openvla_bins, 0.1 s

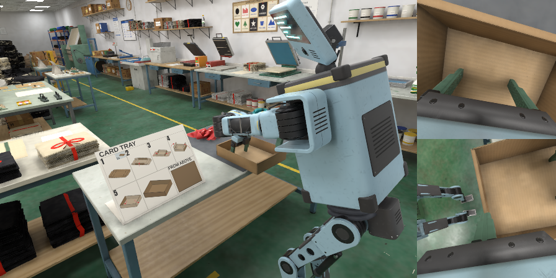R 359 54 1313, -22 96 18, -64 -28 71, 0. L 178 78 1459, -6 86 51, 77 -29 57, 100. Base. Camera 1474, -5 -92 -40

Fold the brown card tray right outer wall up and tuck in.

128 131 129 128 128 128 0 128 128 128 128 128 128 230 128 128 128
